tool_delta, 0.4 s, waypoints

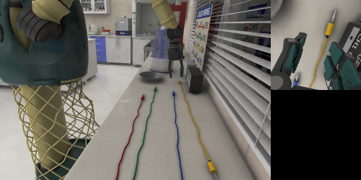R 242 272 936, 13 99 -4, 98 -14 -17, 47. Base. Camera 1243, 0 38 93, 100 -1 0

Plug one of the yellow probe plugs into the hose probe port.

R517508503500501496500 B500500500
